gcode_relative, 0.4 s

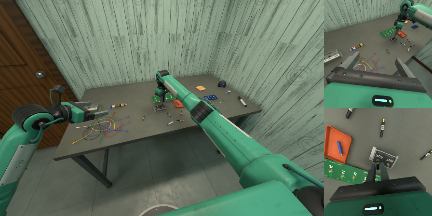R 806 -165 72, 0 1 -100, -58 82 0, 14. L 594 212 244, 69 -53 -49, -64 -76 -8, 110. Camera 138 -17 591, 74 -16 -66, -21 -98 0

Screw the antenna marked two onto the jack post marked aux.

T1 G91 G1 X-0.2 Y-1.3 Z-1.4 A-0.2 B0.3 C42.5 S14.5
